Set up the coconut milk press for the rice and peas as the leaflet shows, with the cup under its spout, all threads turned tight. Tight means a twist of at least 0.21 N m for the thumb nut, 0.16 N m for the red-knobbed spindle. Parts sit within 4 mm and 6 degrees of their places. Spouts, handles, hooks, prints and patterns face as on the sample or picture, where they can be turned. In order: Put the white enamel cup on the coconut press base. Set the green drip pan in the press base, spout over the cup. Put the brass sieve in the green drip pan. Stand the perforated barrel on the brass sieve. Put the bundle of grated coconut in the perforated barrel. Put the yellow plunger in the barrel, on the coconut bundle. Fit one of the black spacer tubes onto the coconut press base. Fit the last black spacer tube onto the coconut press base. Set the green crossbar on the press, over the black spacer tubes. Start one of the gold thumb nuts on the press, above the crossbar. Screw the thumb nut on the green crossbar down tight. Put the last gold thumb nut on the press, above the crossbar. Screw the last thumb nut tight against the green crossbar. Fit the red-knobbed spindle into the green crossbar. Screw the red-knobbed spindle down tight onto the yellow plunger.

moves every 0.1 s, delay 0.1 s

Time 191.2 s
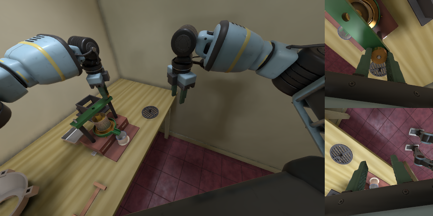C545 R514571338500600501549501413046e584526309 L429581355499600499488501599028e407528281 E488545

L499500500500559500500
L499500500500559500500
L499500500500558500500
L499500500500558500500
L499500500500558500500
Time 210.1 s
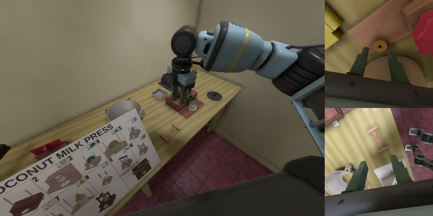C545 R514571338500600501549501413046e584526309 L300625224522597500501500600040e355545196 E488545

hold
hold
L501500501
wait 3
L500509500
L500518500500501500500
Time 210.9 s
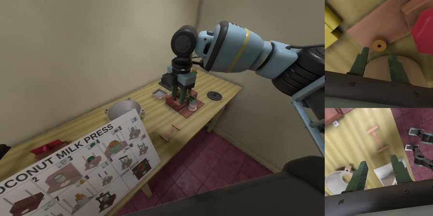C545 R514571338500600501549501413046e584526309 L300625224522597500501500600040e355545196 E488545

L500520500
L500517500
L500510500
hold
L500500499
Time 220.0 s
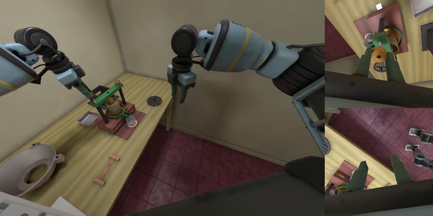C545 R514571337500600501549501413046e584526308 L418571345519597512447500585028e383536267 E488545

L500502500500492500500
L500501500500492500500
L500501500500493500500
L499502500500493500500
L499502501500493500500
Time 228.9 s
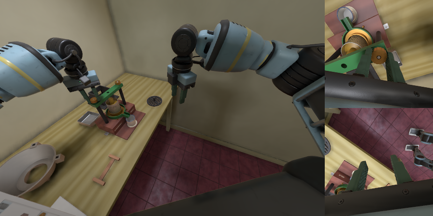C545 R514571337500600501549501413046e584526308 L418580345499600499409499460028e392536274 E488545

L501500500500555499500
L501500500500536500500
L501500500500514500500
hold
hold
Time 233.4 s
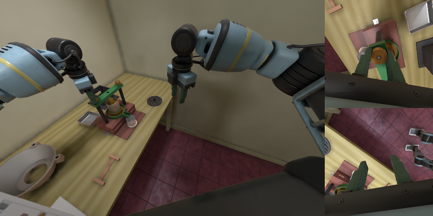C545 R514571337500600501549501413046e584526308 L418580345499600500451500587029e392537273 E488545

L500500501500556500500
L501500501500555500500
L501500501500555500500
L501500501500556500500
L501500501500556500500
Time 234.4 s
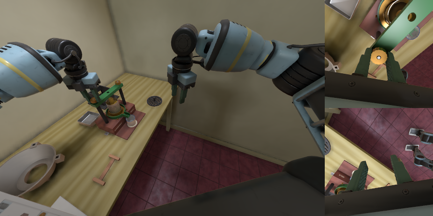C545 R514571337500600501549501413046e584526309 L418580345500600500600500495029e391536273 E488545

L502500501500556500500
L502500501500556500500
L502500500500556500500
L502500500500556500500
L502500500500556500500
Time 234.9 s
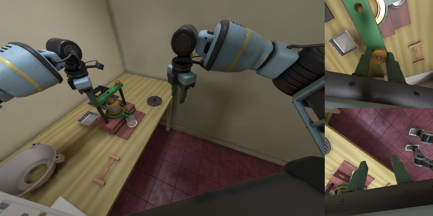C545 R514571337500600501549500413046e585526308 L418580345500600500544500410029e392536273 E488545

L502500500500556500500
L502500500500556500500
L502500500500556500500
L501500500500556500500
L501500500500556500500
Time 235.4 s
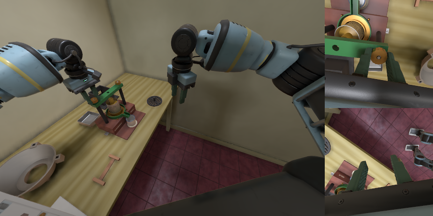C545 R514571337500600501549501413046e585526308 L418580345500600499443499418029e392536273 E488545

L501500500500556500500
L501500500500556500500
L501500500500556500500
L501500500500547500500
L501500500500526500500
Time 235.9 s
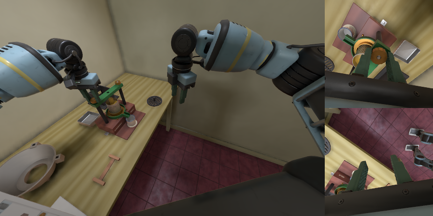C545 R514571337500600501549501413046e584526308 L418580345499600500400499509029e392536273 E488545

hold
hold
L501500500500500500511
hold
hold
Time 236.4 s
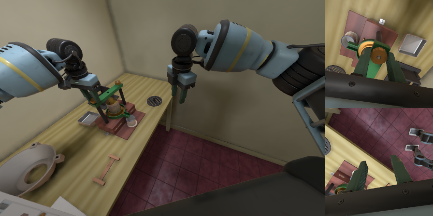C545 R514571337500600501549501413046e584526308 L418580345499600500403500523039e392536273 E488545

hold
L499500500500498500500
L500500500500480500500
L500500500500458500500
L500500500500447500500
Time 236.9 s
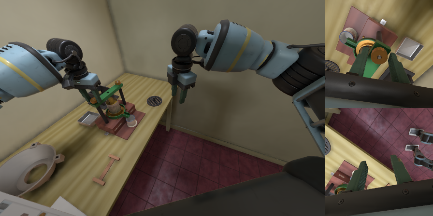C545 R514571337500600501549501413046e584526308 L419580345499600500400499502040e392536273 E488545

L500500500500444500500e500497500
L501500500500444500500
L501500500500444500500
L500500500500444500500
L500500500500444500500
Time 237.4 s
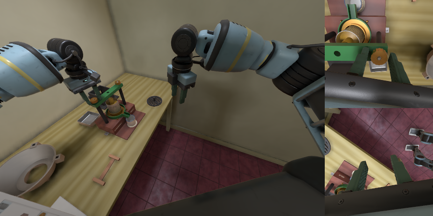C545 R514571337500600501549501413046e584526308 L419580345500600499450499413040e392535274 E488545

L500500501500444500500
L500500501500444500500
L500500500501444500500
L500500500501444500500
L499500500500444500500
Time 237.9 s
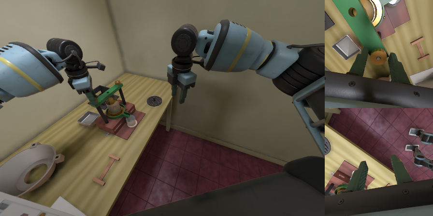C545 R514571337500600501549501413046e584526308 L419580345500600500552500415040e392536273 E488545

L500500501500445500500
L500500501500444500500
L500500500500444500500
L499500500500444500500
L499500500500444500500e499497499
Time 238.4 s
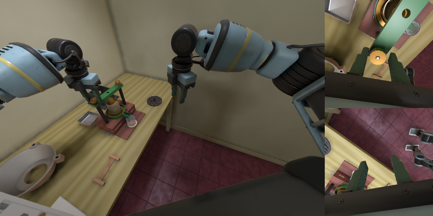C545 R514571337500600501549501413046e584526308 L419580345500600500600500504040e392536274 E488545

L499500499500444500500
L500499499500444500500
L500500500500444500500
L500500500500444500500
L500500500500444500500
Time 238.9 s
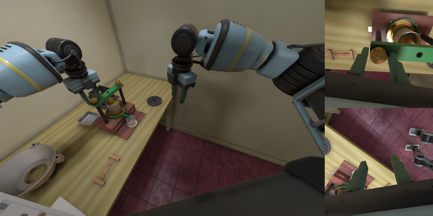C545 R514570337500600501549501413046e584526308 L418580345500600500545500589040e391536273 E488545

L500500499500444500500
L500500499500444500500
L500500500500444500500
L500500500500445500500
L500500500500457500479
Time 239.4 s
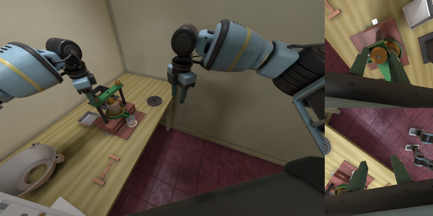C545 R514571337500600501549501413046e584526308 L418580345499600500443499582040e391536273 E488545

L500500500500480500500
L500500500500495500500
hold
L500500500500513500500
L500500500500536500500
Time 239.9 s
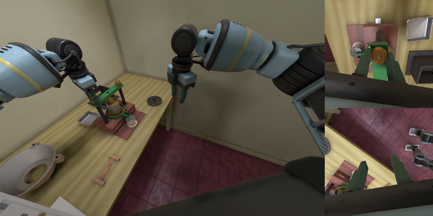C545 R514571337500600501549501413046e584526308 L418580345499600500424499565030e392537273 E488545

L500500500500551500500
L500500500500555500500
L500500500500556500500
L500500501500556500500
L500500501500556500500
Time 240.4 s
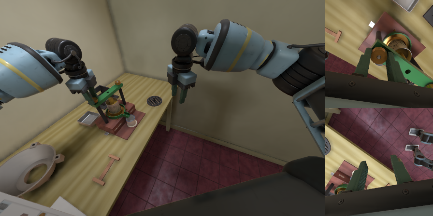C545 R514571337500600501549501413046e584526308 L418580345500600500510500599030e391537273 E488545

L500500501500556500500
L500500501500556500500
L501500501500556500500
L501500501500556500500
L501500501500556500500
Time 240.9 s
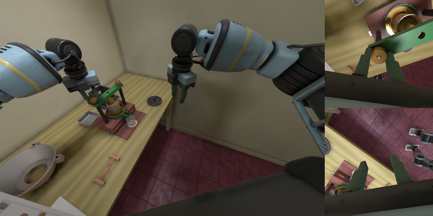C545 R514570337500600501549501413046e584526308 L418580345500600500592500539030e391536273 E488545

L501500501500556500500
L501500501500556500500
L502500501500556500500e501496500
L502500501500556500500
L502500501500556500500
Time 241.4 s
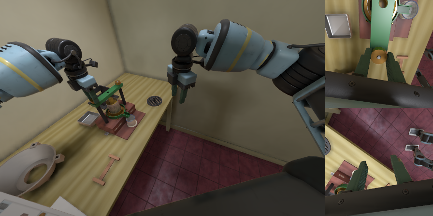C545 R514571337500600501549501413046e585526308 L418580345500600500579499439030e392536273 E488545

L502500501501556500500
L502500500500556500500
L502500500500556500500
L502500500500557500500
L502500500500548500500
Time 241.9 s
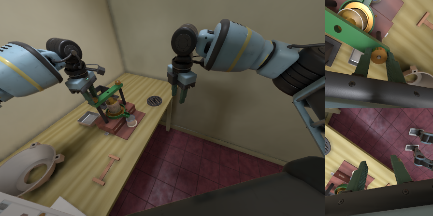C545 R514570337500600501549501413046e585526308 L418580345500600499484499401030e392535273 E488545

L502500500500533500500
L502500500500523500500
L502500500500519500500
L502500500500519500500
L502500500500519500500
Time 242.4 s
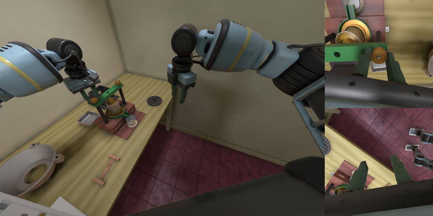C545 R514570337500600501549501413046e585526308 L418580345500600499434499425030e392535273 E488545

L502500500500524500500
L501500499500539500500
L501500499500551500500
L501500499500555500500
L501500499500551500500
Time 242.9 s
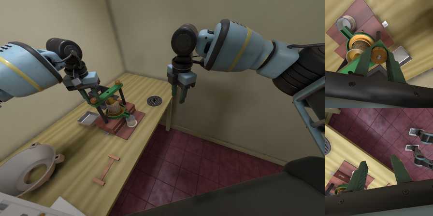C545 R514571337500600501549500413046e584526308 L418580345499600500401499485030e391535273 E488545

L501500499500530500500
L501500499500510500500
hold
hold
L501500499500499500510
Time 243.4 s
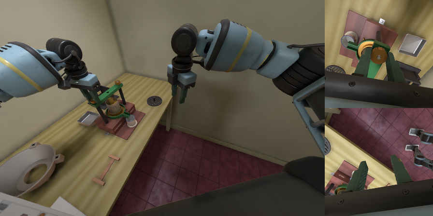C545 R514571337500600501549500413046e584526308 L418580345499600500403499523030e391535273 E488545

hold
hold
hold
L500501501500495500500
L500500500500474500500
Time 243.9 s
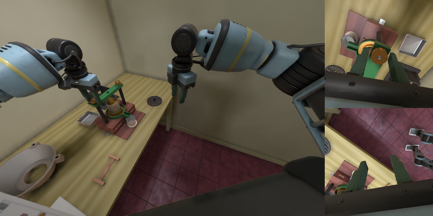C545 R514570337500600501549501413046e584526308 L418580345499600500402499521040e391535273 E488545

L501500500500454500500
L500500500500446500500
L500500500500445500500e501497501
L500500500500444499500
L501500501500444499500
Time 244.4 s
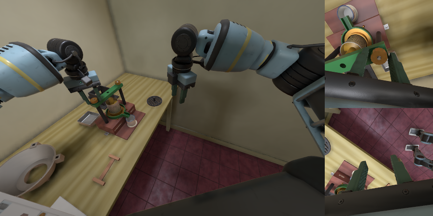C545 R514571337500600501549501413046e584526308 L419581345499600499422499437040e392535273 E488545

L500500501500445500500
L500500501500445500500
L500500500500444500500
L500500500500444500500
L500500500500445500500
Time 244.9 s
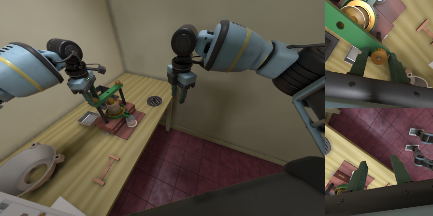C545 R514571337500600501549501413046e584526308 L419581345500600500517500401040e392536274 E488545

L500500500500445500500
L500500500500444500500
L500500501500444500500
L499500501500444500500
L499500500500445500500
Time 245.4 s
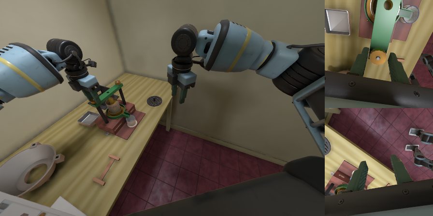C545 R514571337500600501549501413046e584526308 L419581345500600500594500467040e392536274 E488545

L499500500500445500500
L500500500500450500480e499497499
L500500500500470500500
hold
L501499500500499500500
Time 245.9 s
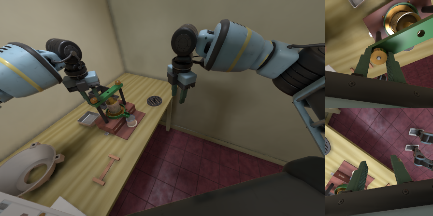C545 R514571337500600501549500413046e584526308 L418581345500600500590500544030e391536273 E488545

L501499500500505500500
L501499500500526500500
L501499500500547500500
L502499500500554500500
L502499500500555500500
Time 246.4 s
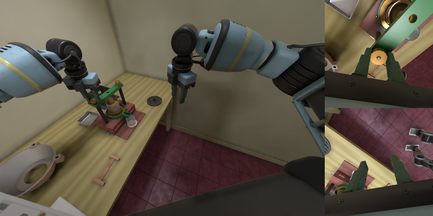C545 R514570337500600501549501413046e584526308 L418581345500600500600500497030e391536273 E488545

L502499500500556500500
L501499500500556500500
L501499500500556500500
L501499500500556500500
L501499500500556500500
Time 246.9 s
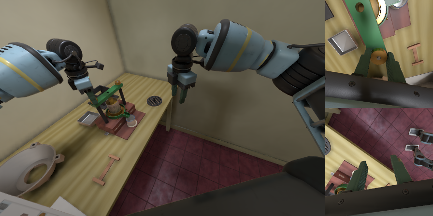C545 R514570337500600501549501413046e584526308 L419581345500600500546500411030e392536273 E488545

L501499500500555500500
L501499500500555500500
L501499500500556500500
L501499500500556500500
L500499500500556500500
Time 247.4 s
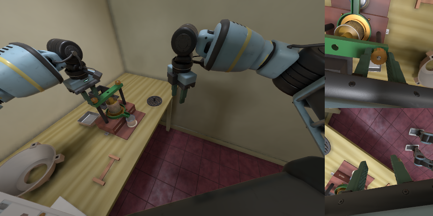C545 R514570337500600501549501413046e585526308 L419581345500600499445499416030e392536273 E488545

L500499500500556500500
L500500500500495500500
hold
hold
hold
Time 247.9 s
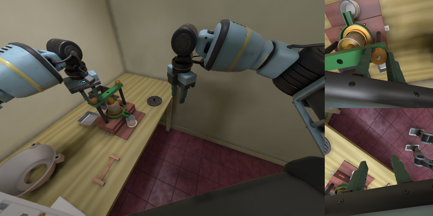C545 R514571337500600501549501413046e584526308 L418581345500600499425500434029e391536273 E488545

hold
L500500500500517500500
L500500500500531500500
L500500500500522500500
hold
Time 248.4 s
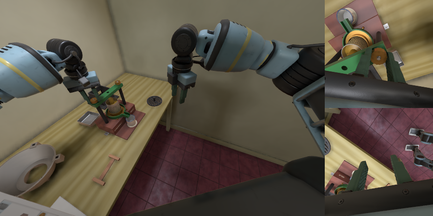C545 R514571337500600501549501413046e584526308 L418581345500600499410500457028e391536273 E488545

hold
L500500500500509500500
L500500500500516500500
L500500500500512500500
hold
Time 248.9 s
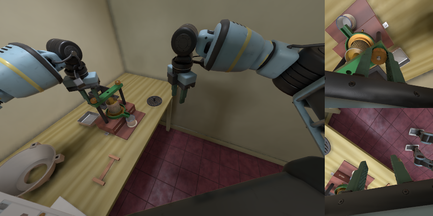C545 R514571337500600501549501413046e584526308 L418581345500600499404500471028e391536273 E488545

hold
L501500500500501500512
hold
hold
hold
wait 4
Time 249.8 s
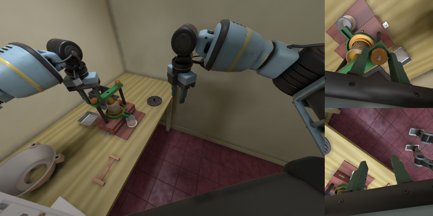C545 R514571337500600501549501413046e584526308 L419581345500600500404500472040e391536273 E488545

hold
hold
L499488500
L496476497
L486469486500497500500
L473470475500494500500
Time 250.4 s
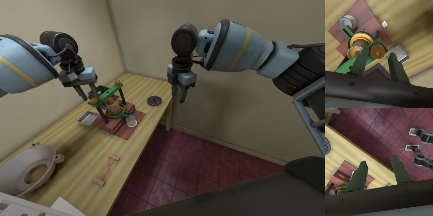C545 R514571337500600501549501413046e584526308 L417574343500600500404500472040e391533273 E488545

L462482466500493500500
L457497460500492500500
L455507458499491500500
L455511459499491500500
L456513459500491500500
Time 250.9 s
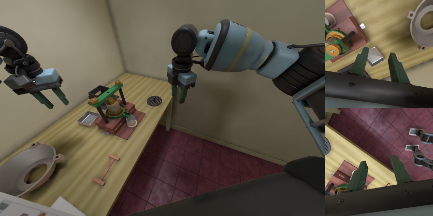C545 R514571337500600501549501413046e585526308 L395569323499600500409499458040e372533255 E488545

L456513459500491500500
L456513458499491500500e478504453
L456512459499491500500
L456512459500491500500
L455513459500491500500
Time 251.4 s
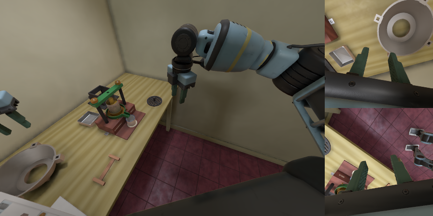C545 R514571337500600501549501413046e584526308 L370576301500600500418499443040e358537229 E488545

L455513459500491500500
L456513459500491500500
L456512459500491500500
L456512459500491500500
L456513459500491500500
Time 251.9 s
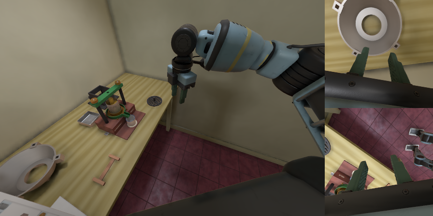C545 R514571337500600501549501413046e584526308 L345584278500600500429500429040e354539204 E488545

L457515460500491500500
L461517463500492500500
L465518467499493501500
L474516476499495501500
L484514485500497500500
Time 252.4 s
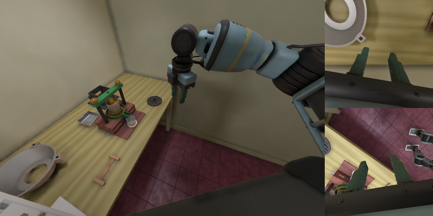C545 R514571337500600501549501413046e584526308 L324592258500600499441499419040e356538188 E488545

L492508493
hold
hold
hold
hold
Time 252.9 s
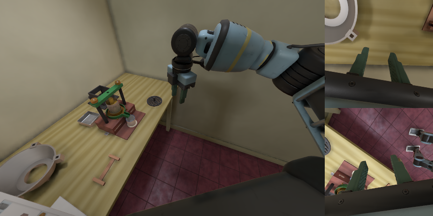C545 R514571337500600501549501413046e584526308 L321595255500600500442500418040e356538186 E488545

hold
B497503504
B493509511
B488515519
B483520527
B479525533
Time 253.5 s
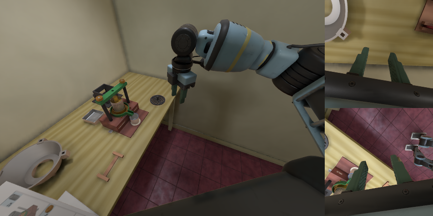C545 R514571337500600500549500413046e584526308 L321595255500600499442499418040e356538186 E488545

B476528538
B473531541
B472533544
B471533545
B471533544
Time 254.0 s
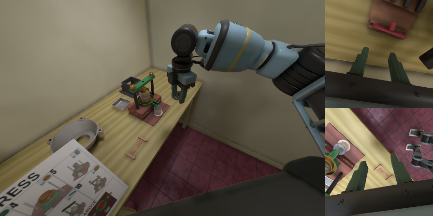C545 R514571337500600500549500413046e584526308 L321595255500600500442500418040e356538186 E488545

B473532542
B475529539
B478525535
B482521529
B487516521
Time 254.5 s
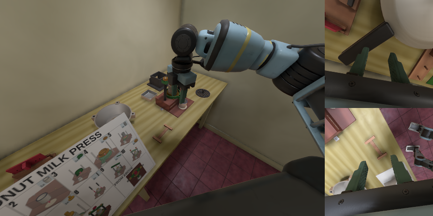C545 R514571337500600501549500413046e585526309 L321596255500600500442500418040e356538187 E488545

B491510514
B496505507
hold
hold
hold
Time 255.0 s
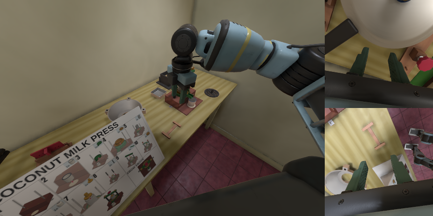C545 R514571337500600501549501413046e584526309 L321595255500600500442500418040e356538187 E488545

hold
hold
hold
hold
L497494497500494500500
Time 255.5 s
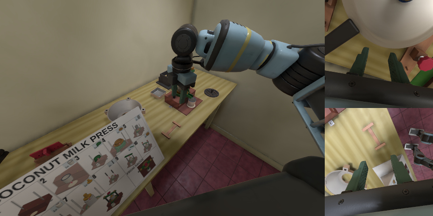C545 R514571337500600501549501413046e584526308 L321595255500600500442500418040e356538187 E488545

L493488493500486500500
L488488489500477500500
L484492486500468500500
L481496483500463500500
L480498482500461500534
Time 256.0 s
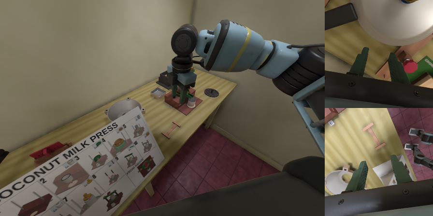C545 R514571337500600501549501413046e584526308 L316591251500600500473500404040e356538185 E488545

L480500482500460500500
L480501482500459500500
L480502482500459500500
L480504482500460500500
L480505482500460500500
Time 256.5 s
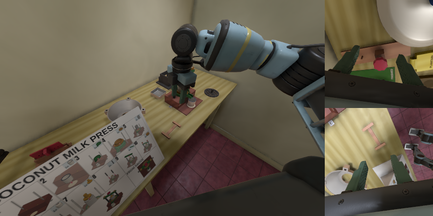C545 R514571337500600501549501413046e584526308 L305591241501600500548500412074e357537184 E488545

L480506482500460500500
L480511482500460501500
L481516483499462501500
L483520485499466500500
L485522487500471500500
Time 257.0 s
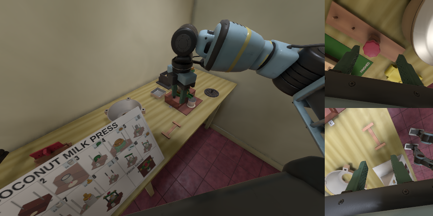C545 R514571337500600501549501413046e584526308 L294596231500600500595500470074e356537186 E488545

L489521490500479501500
L493517493500487501500
L497510497500494500500
hold
L500500500
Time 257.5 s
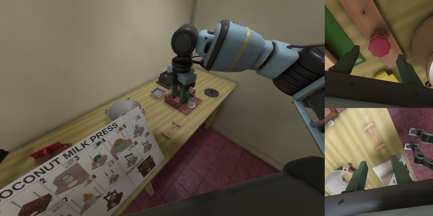C545 R514571337500600501549501413046e584526308 L288606226500600500600500505074e355539190 E488545

hold
L500501500
L500511500
L501522501
L501526501500501501500
L500522501
